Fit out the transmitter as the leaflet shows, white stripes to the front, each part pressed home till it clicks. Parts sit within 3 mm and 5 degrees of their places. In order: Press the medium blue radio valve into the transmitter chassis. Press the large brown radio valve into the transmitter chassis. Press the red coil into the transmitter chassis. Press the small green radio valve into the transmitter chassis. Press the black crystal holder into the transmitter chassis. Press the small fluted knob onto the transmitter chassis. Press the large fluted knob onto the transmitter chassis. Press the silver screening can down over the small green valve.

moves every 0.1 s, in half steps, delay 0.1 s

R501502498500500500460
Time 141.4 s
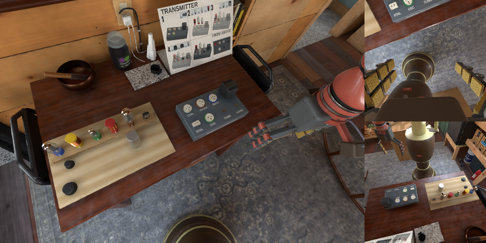C563 R574600289500600500598500519132e567467207

R485504499500504500460
R460508499500508500460
R428512500500514500500
R404516502500518500500
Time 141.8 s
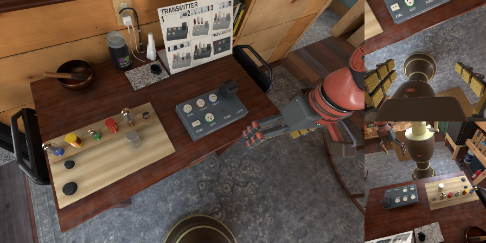C563 R570600289500600500599500516132e566467207

R390518503500522500500
R388520502501522503460
R388520502501522503460
R390518503501522503460
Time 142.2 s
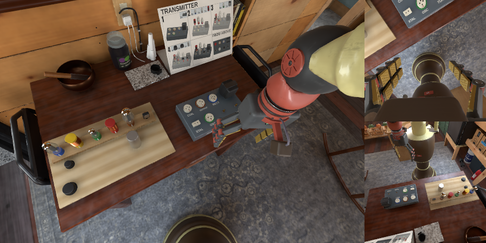C563 R546604290501600500600499500105e559469210

R388518502501522503460
R388518502501524503467
R390520503501524503500
R389520505501522503500
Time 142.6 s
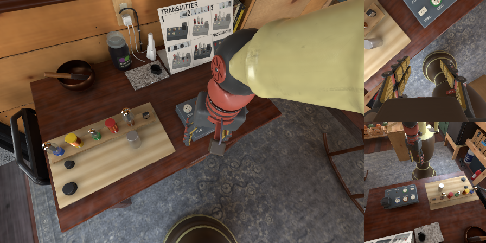C563 R523608291502600500599498483068e550472214

R390520503501522503500
R390518503501522503500
R390518503501524503500
R390518503501524503500
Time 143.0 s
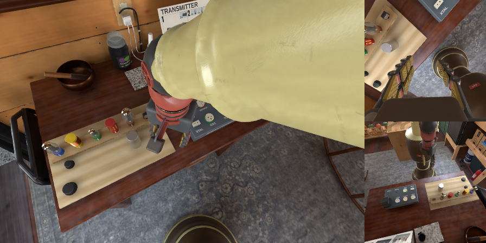C563 R501612291502600500595498468058e539476220

R389518505501524503500
R389518505501522503500
R389518505501522503500
R390520503501522503500
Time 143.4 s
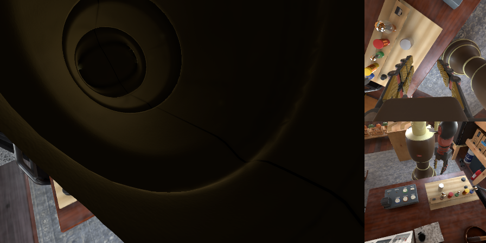C563 R477615292502600500588498453058e527482224

R390518503501524503500
R390518503501524503500
R389518505501524503500
R392520504501522503500
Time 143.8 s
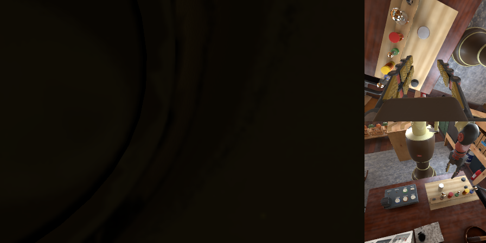C563 R455619293502600500579499439058e514491228

R391518506503522504500
R390518503501522503500
R390518503501524503500
R390520503501524503500
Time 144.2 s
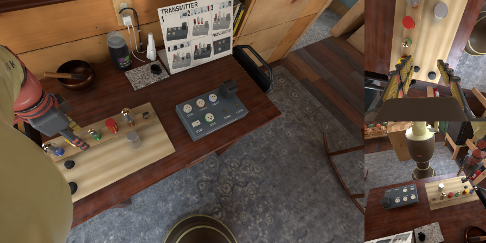C563 R434622294501600500570499429058e501502231

R390520503501522503500
R390518503501522503500
R401520504503522504500
R418526502504518502500
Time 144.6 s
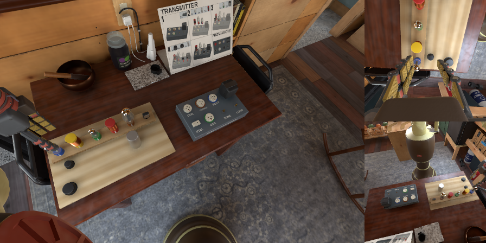C563 R409627295501600499556499417058e487518234

R445530501502514501500
R469532499501510503500
R490524502501506503500
R500512500
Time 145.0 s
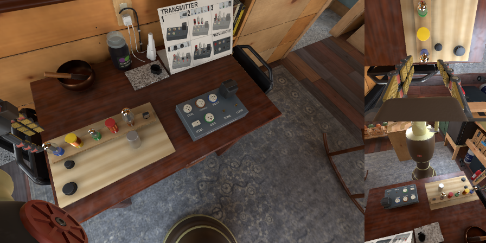C563 R398632295501600500548499412058e479533235

hold
hold
hold
hold
hold
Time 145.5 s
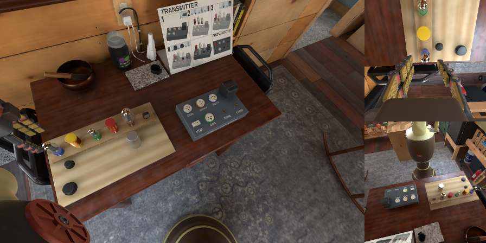C563 R398634295501600500547500412058e479534235

R506498497
hold
hold
R504500497
hold
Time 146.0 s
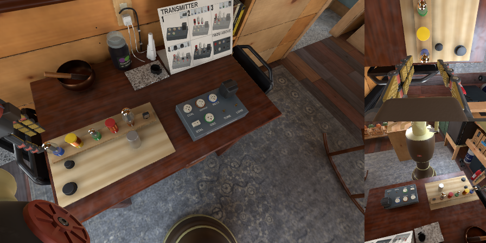C563 R398633295500600500547500412058e479533235

hold
R499520497
R495542497
R496572495
R499582497
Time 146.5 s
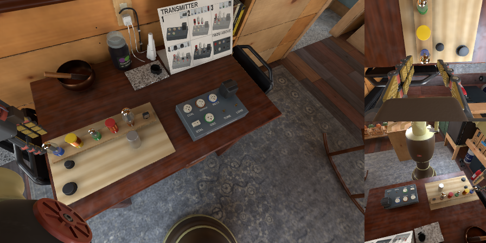C563 R397639295501600500547500412058e478536236

R504578497
R504562497
R504540497
R504526497
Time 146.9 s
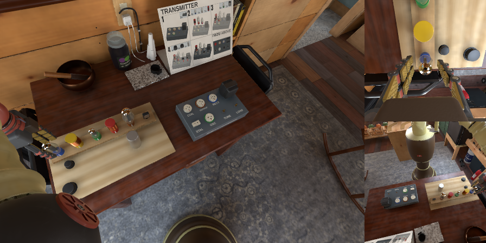C563 R397652295501600500547499412058e476545237

R501510498
hold
hold
R504500497499500502460
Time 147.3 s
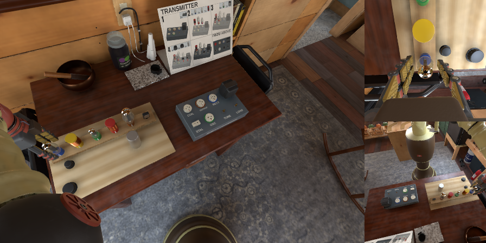C563 R396656295500600500547500412058e476548237

R504500497499500502460
R505500498500500500460
hold
R504500497502500501460
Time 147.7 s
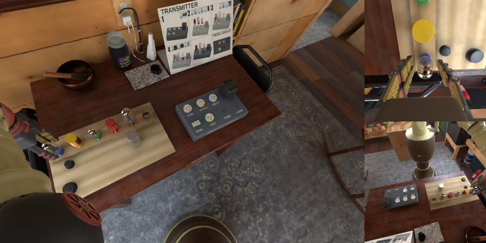C563 R397656295500600500547500412053e476548237

R502500496502500501460
R502498496500500500460
R503498499
hold
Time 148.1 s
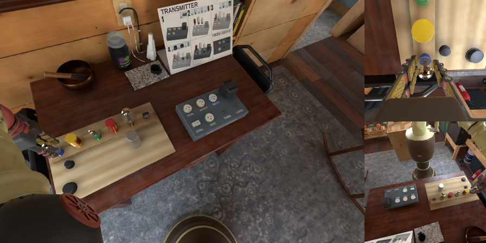C563 R397656294500600500547500412037e476547237

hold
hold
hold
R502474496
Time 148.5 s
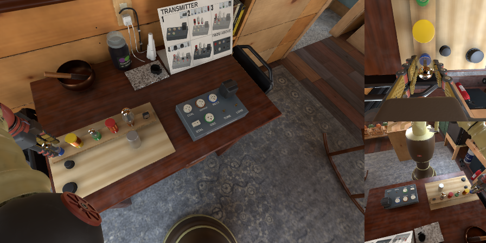C563 R397656295500600500547500412036e476548237

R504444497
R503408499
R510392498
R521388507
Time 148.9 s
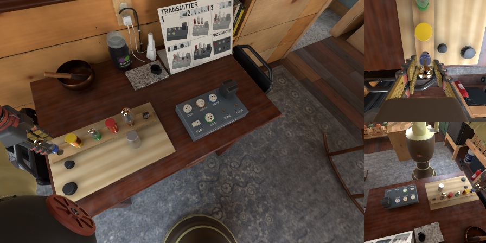C563 R397643295500600500547500412038e477541236

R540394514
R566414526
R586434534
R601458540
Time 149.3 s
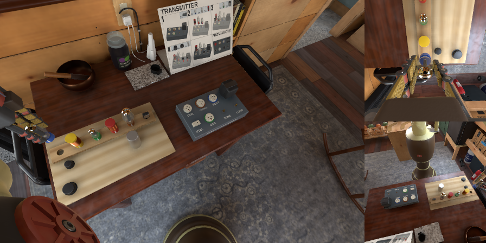C563 R406624299500600500547500412037e484525236

R606472542
R609486542
R609494542
R611500543
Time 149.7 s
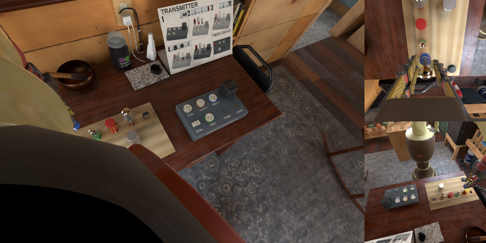C563 R427619308500600500547500412036e496512238

R610500544
R610498544
R608498543
R608500543
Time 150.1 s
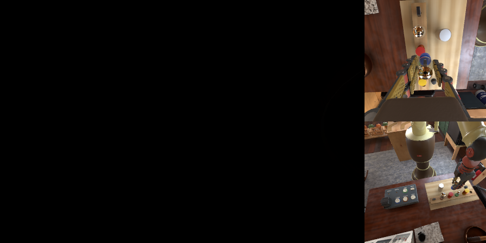C563 R449619318500600500547500412036e507506242

R608502543
R610500544
R610498544
R611500543
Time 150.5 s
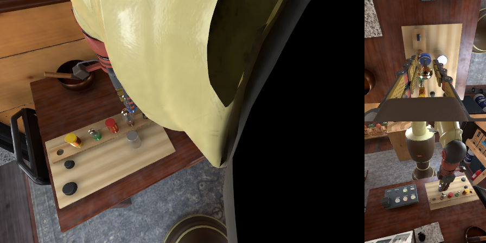C563 R470619327500600500547500412036e518503246

R608502543
R608502543
R608500543
R610500544
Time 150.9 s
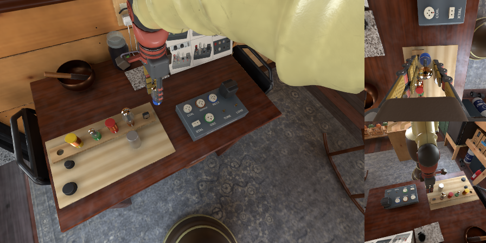C563 R492619337500600500547500412036e529502250

R610500544
R610502544500500500500
R608500543
R608502543
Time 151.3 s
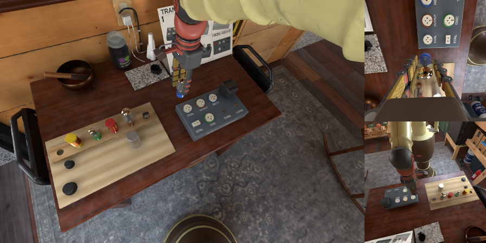C563 R514619346500600500547500412036e539503255

R609504542
R608512543
R606520542
R601540540
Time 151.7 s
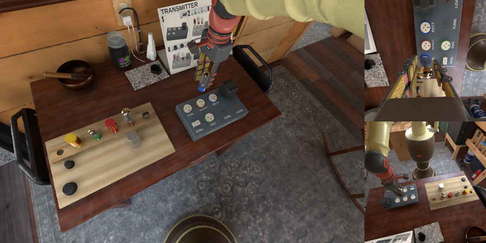C563 R536620356500600499547500412036e549506261

R591554537
R567566526
R543568516
R520560506
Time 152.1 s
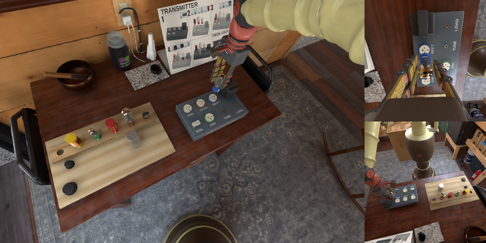C563 R552631363499600499547499412036e558516268

R507546499
R499522497
R499506497
hold
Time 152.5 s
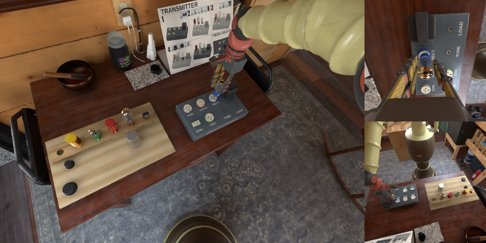C563 R554639364500600500547500412036e559521271

hold
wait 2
R499500497
R497500496
hold
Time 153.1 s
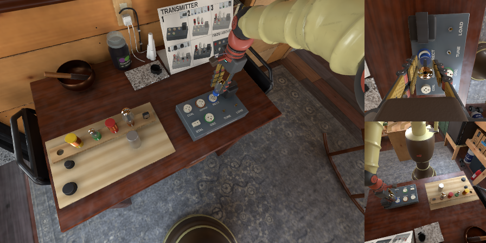C563 R554639364500600500547500412036e559521271

hold
R499500497
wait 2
R499504497
R496506498
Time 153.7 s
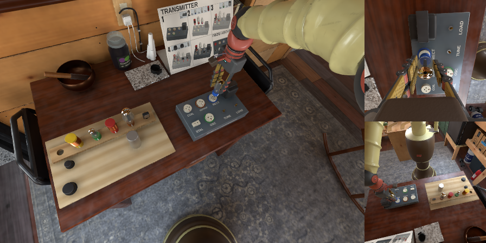C563 R553639364500600500547500412036e559521270

R496510500
R496510500
R499512497
R502512496
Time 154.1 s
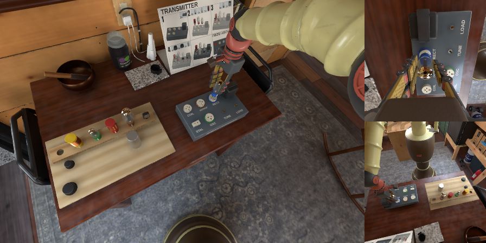C563 R553641364500600500547500412036e558522271

R502514496
R501514498
R499514497
R499512497
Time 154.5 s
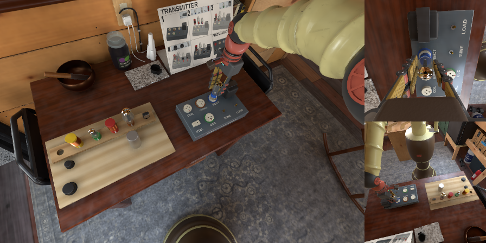C563 R553643364500600500547500412036e558524272

R499510497
R501512498
R501516498
R501516498
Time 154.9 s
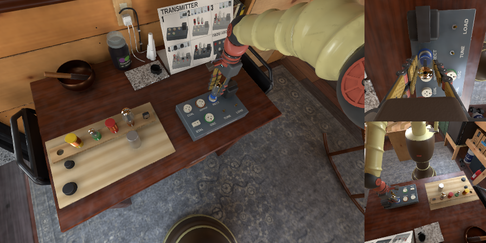C563 R553645364500600500547500412036e558525272

R499518497
R500520496
R500522496
R502520496
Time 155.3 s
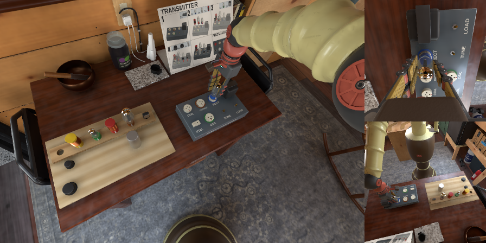C563 R553646364500600500547500412036e558526273

R500522496
R501500498
hold
hold
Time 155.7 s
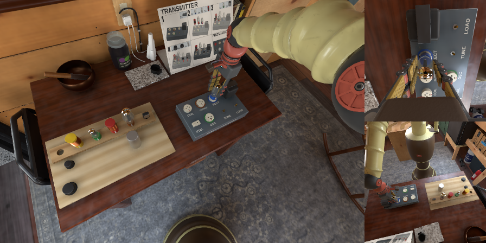C563 R553647364500600500547500412036e558527273

hold
hold
hold
R499500497
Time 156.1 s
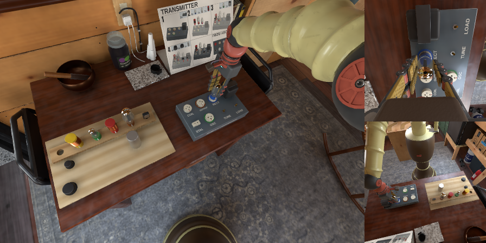C563 R553646364500600499547500412036e558526273

R499498497
hold
hold
R499498497502500501518
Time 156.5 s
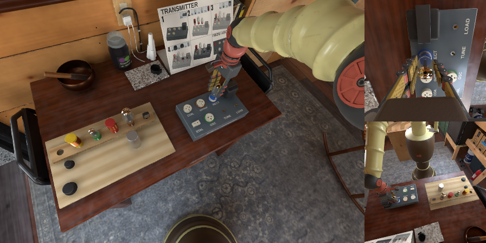C563 R553646364500600500547500412036e558526272

hold
hold
hold
hold
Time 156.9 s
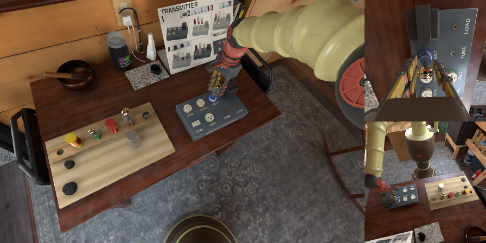C563 R553646364500600500547500412039e558525272

R502500496
hold
hold
hold
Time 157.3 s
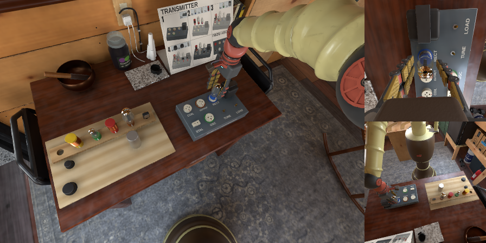C563 R553646364500600500547500412054e558525272

hold
R499476497
R499448497
R498414499500500500500
R493404492498500499512
